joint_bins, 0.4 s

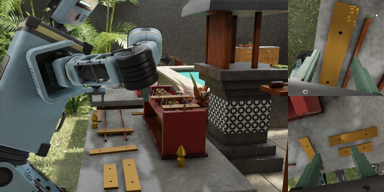R joints 130 74 -83 135 106 -101 84, 344 -308 281, 0 0 -100, -36 -93 -1, 54. L joints 120 79 -114 105 85 -68 -84, 424 468 63, 1 -1 -100, 94 -35 1, 58. Torso joints 401. Base. Camera -147 -1200 506, 47 86 -22, 88 -48 -1

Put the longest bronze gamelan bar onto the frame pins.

128 128 128 128 128 128 128 124 125 126 127 130 125 131 133 134 128 128 128 128
